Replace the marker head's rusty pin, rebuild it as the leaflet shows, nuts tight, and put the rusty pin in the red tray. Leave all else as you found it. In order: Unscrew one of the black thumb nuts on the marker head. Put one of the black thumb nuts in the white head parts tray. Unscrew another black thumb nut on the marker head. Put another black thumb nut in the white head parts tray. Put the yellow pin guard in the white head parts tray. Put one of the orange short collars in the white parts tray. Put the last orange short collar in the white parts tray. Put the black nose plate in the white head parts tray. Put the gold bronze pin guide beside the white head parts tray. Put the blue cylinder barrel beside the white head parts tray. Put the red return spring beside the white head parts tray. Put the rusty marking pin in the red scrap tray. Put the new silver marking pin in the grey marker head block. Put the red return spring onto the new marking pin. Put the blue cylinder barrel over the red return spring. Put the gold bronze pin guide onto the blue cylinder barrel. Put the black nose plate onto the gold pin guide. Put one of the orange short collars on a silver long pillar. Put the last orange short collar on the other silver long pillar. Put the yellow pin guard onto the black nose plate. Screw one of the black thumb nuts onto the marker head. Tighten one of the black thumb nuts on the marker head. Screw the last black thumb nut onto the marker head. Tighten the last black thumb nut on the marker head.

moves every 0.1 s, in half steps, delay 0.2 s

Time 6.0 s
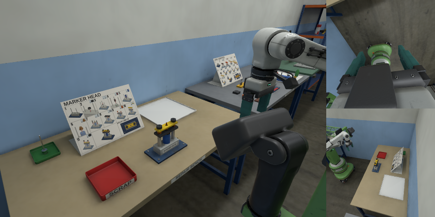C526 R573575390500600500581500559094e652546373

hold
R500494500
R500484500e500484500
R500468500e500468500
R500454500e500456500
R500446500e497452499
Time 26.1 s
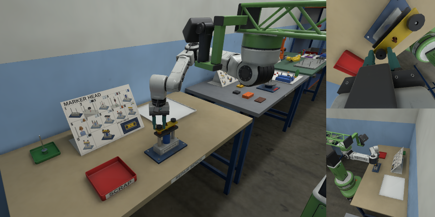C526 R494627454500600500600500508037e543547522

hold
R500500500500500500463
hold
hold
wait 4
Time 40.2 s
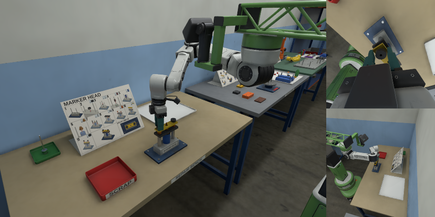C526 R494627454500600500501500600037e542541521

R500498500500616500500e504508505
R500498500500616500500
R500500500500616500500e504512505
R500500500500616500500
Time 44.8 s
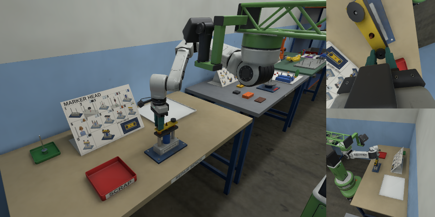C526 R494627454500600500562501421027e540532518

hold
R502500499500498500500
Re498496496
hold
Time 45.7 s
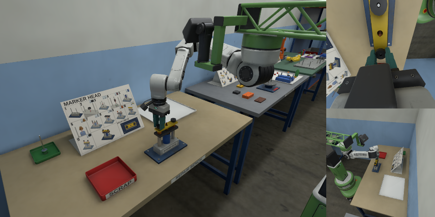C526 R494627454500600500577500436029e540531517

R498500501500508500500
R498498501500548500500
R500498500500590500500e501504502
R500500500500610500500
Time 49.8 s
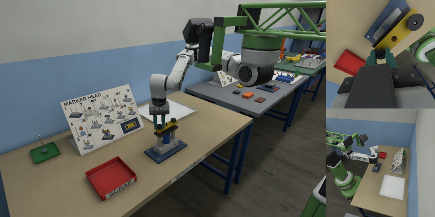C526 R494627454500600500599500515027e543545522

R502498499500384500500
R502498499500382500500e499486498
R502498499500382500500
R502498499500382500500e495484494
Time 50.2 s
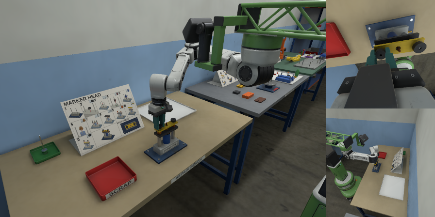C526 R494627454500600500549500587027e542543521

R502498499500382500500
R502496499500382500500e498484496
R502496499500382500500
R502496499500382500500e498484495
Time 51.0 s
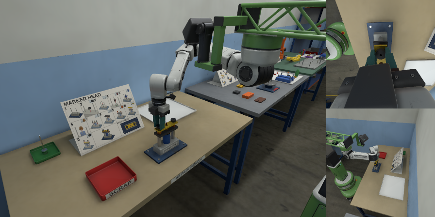C526 R494627454500600500411500545027e541538520

R500494500500382500500
R500494500500382500500e502486499
R500494500500382500500
R500494500500382500500e498488495
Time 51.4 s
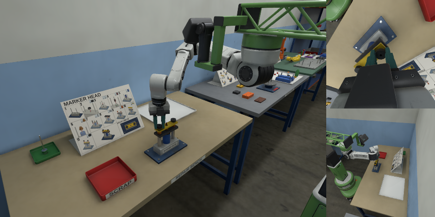C526 R494627454500600500407500462027e541536519

R500496500500382500500
R502498499500406500500
R502498499500452500500e498494496
hold
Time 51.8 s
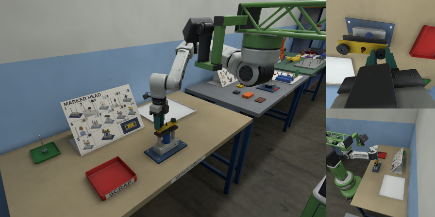C526 R494626454500600500466500406027e541534519

hold
R500500500
R500498500
R500484500
R502468504500502500500
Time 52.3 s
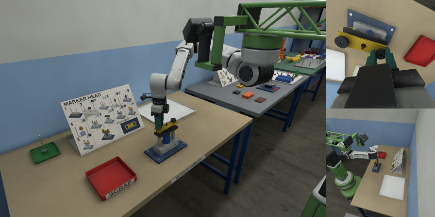C526 R494626454500600500468500405027e540534518

R508464518500508500500
R518470540500516500500
R528482568500522500500e567476534
R538494590500526500500e586482541
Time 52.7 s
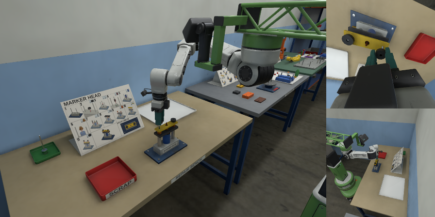C526 R497619460500600500461500408027e546529521

R543504601500530500500e592490540
R544510603500532500500e592496536
R544516603500536500500e590500530
R543518601500538500500e588502525
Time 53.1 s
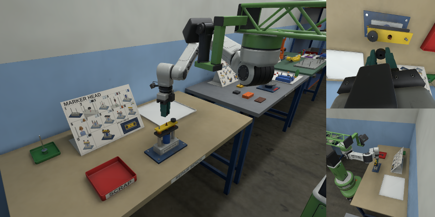C526 R505620481500600500441500419027e565526529

R543520601500540500500e582502518
R543522601500540500500e578506513
R542522600502542499500
R542524600502542499500
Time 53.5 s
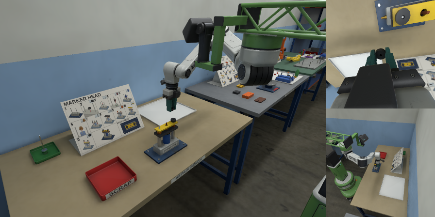C526 R513624500500600500423500437027e583527534

R542526600500542500500
R542528600500542500500e559516504
R542530600500544500500e549516502
R539532598502544499500e543520503
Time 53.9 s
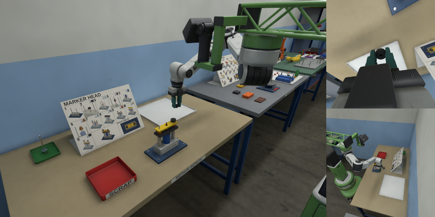C526 R522630521500600500407500463027e597531535

R541532598502542499500e540524502
R540534596500540500500e531526501
R540538596500538500500e525528502
R539540597502536499500
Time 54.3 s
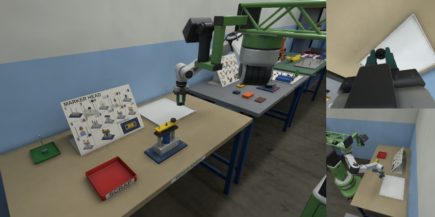C526 R532638545500600499400500498027e605536536

R540544594502536499500
R539548592503534501500
R536554587503530501500e500546504
R536562580500526500500
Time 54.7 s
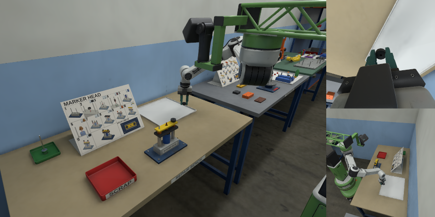C526 R539647562500600500402500520027e609545536

R525570561500522500500
R515574539502518499500
R505558517
R502536504e491524500
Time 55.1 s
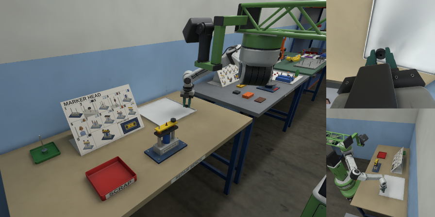C526 R545661575500600499407501537027e607557537

R499516498501500502500e492504501
Re496502502
hold
hold
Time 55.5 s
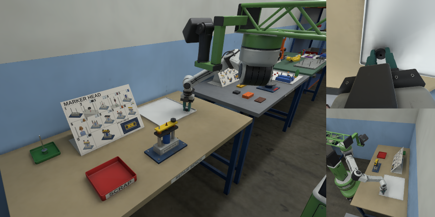C526 R545666576500600500407500538027e605560537

hold
R500500500500500500515
hold
hold
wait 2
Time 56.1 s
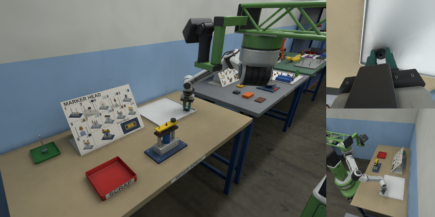C526 R545666576500600500407500538035e605560537

hold
R500490500
R500470500
R498448490500506500500
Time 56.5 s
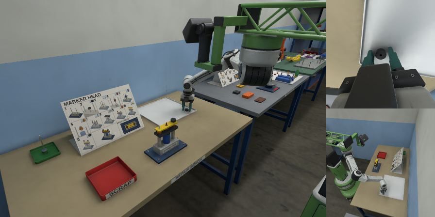C526 R545665576500600500407500538042e605560537

R492430473500514500500
R484422450500522500500e518432496
R478428426500528500500e511428495
R474438411498536501500
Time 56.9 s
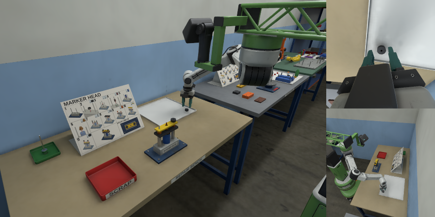C526 R543651569500600501412500548042e609550537

R470446404497540499500
R469450400499544498500
R468454398500546500500e491460495
R469458396498548501500e485462496
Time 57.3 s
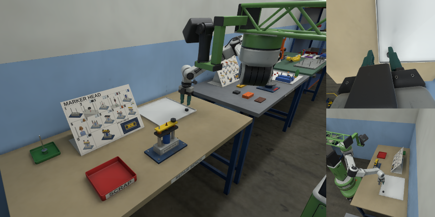C526 R537641551500600501428500569042e610538535

R469460396498550501500e477470497
R466464395498552501500e473478499
R466466395498552501500e467480499
R466466395499552498500
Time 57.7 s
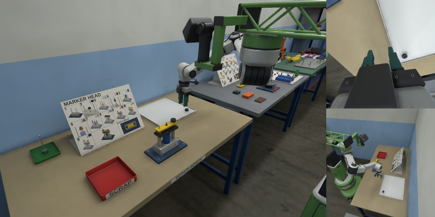C526 R531632529500600500457500590042e606532535

R468468394499552498500
R468472394498552501500
R468474394498550501500e438494499
R467476392500546500500e427494498
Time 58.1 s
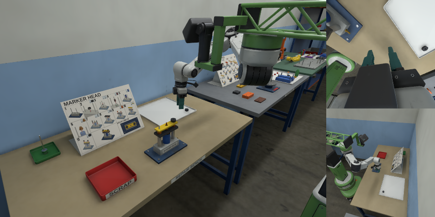C526 R523625504500600500498500600042e596529535

R467476390500544500500e415496492
R467482392498542501500e412502489
R470488397498538501500e409504483
R473500416500530500500e419516486
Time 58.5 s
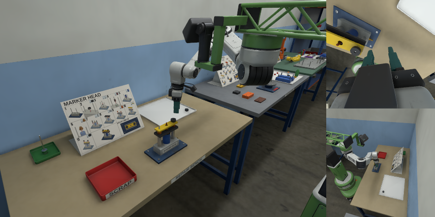C526 R517621484500600500525500597042e579528533

R483516446499524498500e444524492
R493530475497516499500e471530500
R498538490
R499532498
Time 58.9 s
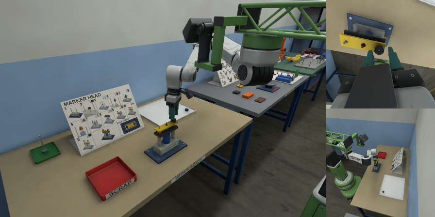C526 R513625471500600500543500590042e566533531

hold
hold
hold
R500500500501500502460
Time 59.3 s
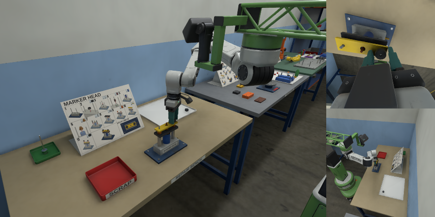C526 R513628471500600499543500590042e565536532

R500500500501500502460
R502500499500500500460
hold
hold
R500498500500500500465
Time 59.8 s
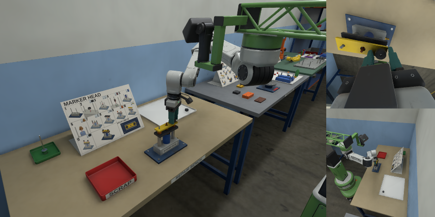C526 R513628471500600500543500590035e565536532

hold
hold
R500498500500474500500
R500498500500428500500e496482495
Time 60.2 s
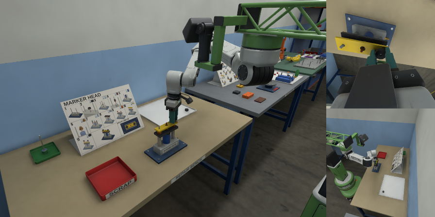C526 R513628471500600500543500590027e565536532

R500498500500392500500
R500498500500380500500e491474491
R500498500500380500500
R499498498500380500500e492478492
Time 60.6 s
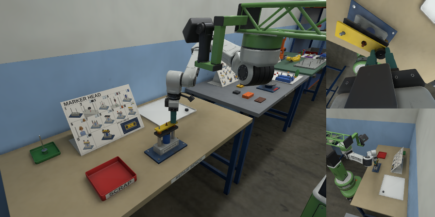C526 R513628471500600500478500597027e564533530

R499498498500380500500e488476488
R499498498500380500500
R499498498500380500500e491476491
R499498498500380500500
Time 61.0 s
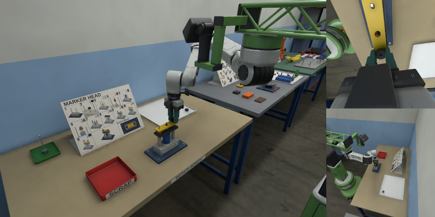C526 R513628471500600500416500555027e562528529

R499498498500380500500e497496497
R501498497500380500500e505510506
R501498497500380500500
R501498497500380500500e496490495
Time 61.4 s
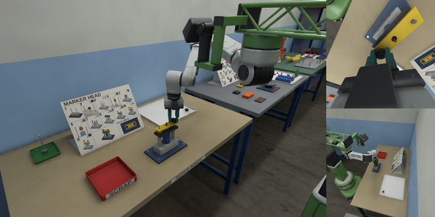C526 R513628471500600500404500471027e561527528

R501498497500380500500
R502498499500380500500e503510503
R502498499500380500500
R502498499500380500500
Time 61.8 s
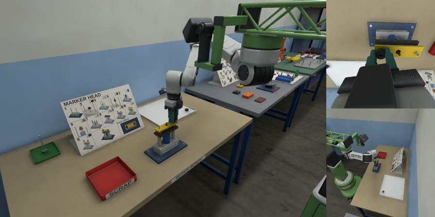C526 R512628471500600500461500408027e561526528

R502498499500380500500
R502498499500380500500e493478490
R502498499500406500500
R502498499500452500500
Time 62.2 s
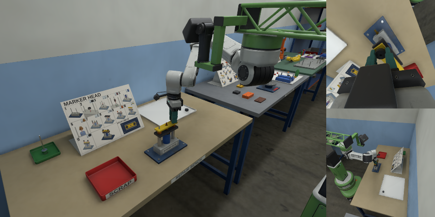C526 R512628471500600500545500411027e561524527

hold
hold
hold
R502498499500502500510
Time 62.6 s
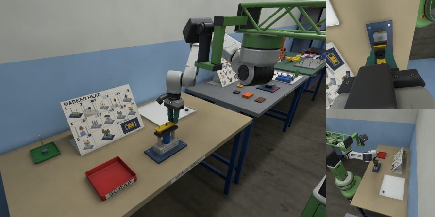C526 R512628471500600500571500430027e560523526

hold
hold
hold
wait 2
R500500500500526500500e510528513
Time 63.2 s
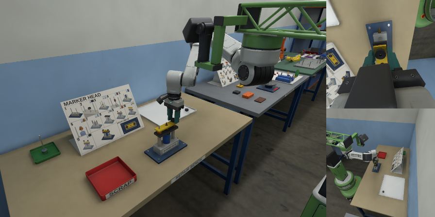C526 R513627471500600500571500429037e560523526

R500500500500570500500e516546521
R499500503500602500500
R498498501500614500500
R500500500500616500500e506520508
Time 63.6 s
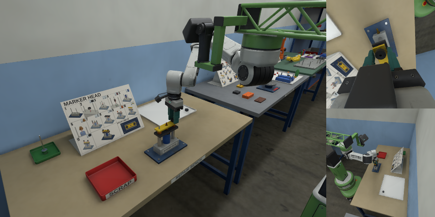C526 R513627471500600500535500406037e563530529

R502500499500616500500
R500500500500616500500
R500500500500616500500e508520508
R500500500500616500500
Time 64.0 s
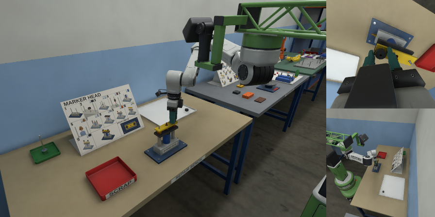C526 R513628471500600500444500417037e564535531

R502500499500616500500
R500500500500616500500e504520505
R500498500500616500500
R499498498500616500500
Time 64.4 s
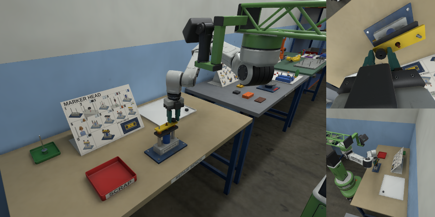C526 R513628471500600500403500477037e566540532

R502500499500616500500e503518503
R502500499500616500500
R500500500500616500500
R500500500499616498500e503528501
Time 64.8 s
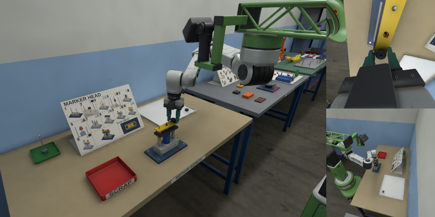C526 R513627471500600500418500558037e567544533

R500500500500616500500
R500500500500616500500e506518504
R500500500500614500500
R500498500500614500500
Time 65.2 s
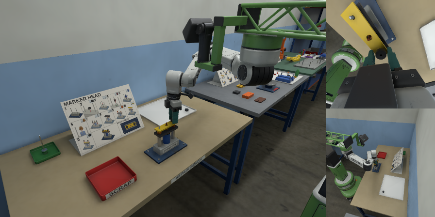C526 R513628471500600500489500599037e568549534

R502498499500616500500e505526502
R500500500500616500500
R500500500500616500500
R500500500500616500500e504524500
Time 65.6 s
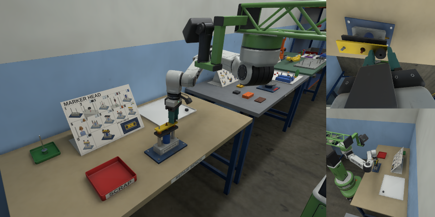C526 R513627471500600500567500574037e569555534

R499500498500616500500
R500500500500590500500
R500500500500546500500
hold
